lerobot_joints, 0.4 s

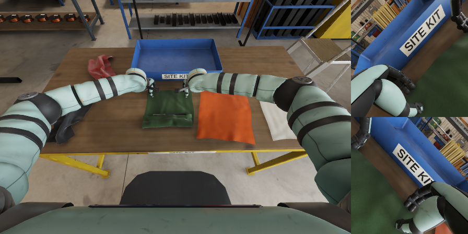R joints 72 33 -82 80 57 -63 93, 573 -52 15, -1 7 -100, 100 9 0, 26, tips 13 20 105, 18 59 105, 4 59 105. L joints 62 41 -70 85 56 -65 83, 575 119 15, -1 -7 -100, -100 8 1, 27, tips 12 -20 104, 18 -59 105, 3 -60 105. Torso joints 303. Base. Head 0 55. Camera 100 1 556, 52 0 -86, 0 -100 0
{"right_j1.pos": 71.8, "right_j2.pos": 33.0, "right_j3.pos": -82.0, "right_j4.pos": 80.1, "right_j5.pos": 57.5, "right_j6.pos": -63.3, "right_j7.pos": 93.2, "right_grip.pos": 33, "right_thumb_x.pos": 13.0, "right_thumb_y.pos": 19.9, "right_thumb_z.pos": 105.0, "right_index_x.pos": 17.7, "right_index_y.pos": 59.0, "right_index_z.pos": 105.5, "right_middle_x.pos": 3.8, "right_middle_y.pos": 58.7, "right_middle_z.pos": 105.3, "left_j1.pos": 61.6, "left_j2.pos": 40.8, "left_j3.pos": -69.7, "left_j4.pos": 84.9, "left_j5.pos": 55.9, "left_j6.pos": -64.9, "left_j7.pos": 82.9, "left_grip.pos": 33, "left_thumb_x.pos": 12.1, "left_thumb_y.pos": -19.7, "left_thumb_z.pos": 104.1, "left_index_x.pos": 18.2, "left_index_y.pos": -59.1, "left_index_z.pos": 105.1, "left_middle_x.pos": 3.3, "left_middle_y.pos": -59.6, "left_middle_z.pos": 104.7, "t1.pos": 302.6, "forward.pos": 0.0, "left.pos": 0.0, "turn_left.pos": 0.0, "pan.pos": 0.0, "tilt.pos": 55.0}

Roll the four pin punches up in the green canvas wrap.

{"right_j1.pos": 71.5, "right_j2.pos": 32.7, "right_j3.pos": -82.0, "right_j4.pos": 79.7, "right_j5.pos": 57.1, "right_j6.pos": -63.0, "right_j7.pos": 93.1, "right_grip.pos": 33, "right_thumb_x.pos": 13.1, "right_thumb_y.pos": 19.9, "right_thumb_z.pos": 105.0, "right_index_x.pos": 17.7, "right_index_y.pos": 59.7, "right_index_z.pos": 105.6, "right_middle_x.pos": 3.8, "right_middle_y.pos": 58.9, "right_middle_z.pos": 105.4, "left_j1.pos": 61.4, "left_j2.pos": 40.7, "left_j3.pos": -69.7, "left_j4.pos": 85.0, "left_j5.pos": 55.6, "left_j6.pos": -64.8, "left_j7.pos": 83.1, "left_grip.pos": 34, "left_thumb_x.pos": 12.3, "left_thumb_y.pos": -19.6, "left_thumb_z.pos": 104.1, "left_index_x.pos": 18.2, "left_index_y.pos": -59.1, "left_index_z.pos": 105.1, "left_middle_x.pos": 3.3, "left_middle_y.pos": -59.6, "left_middle_z.pos": 104.7, "t1.pos": 302.6, "forward.pos": 0.0, "left.pos": 0.2, "turn_left.pos": 0.0, "pan.pos": 0.0, "tilt.pos": 55.0}
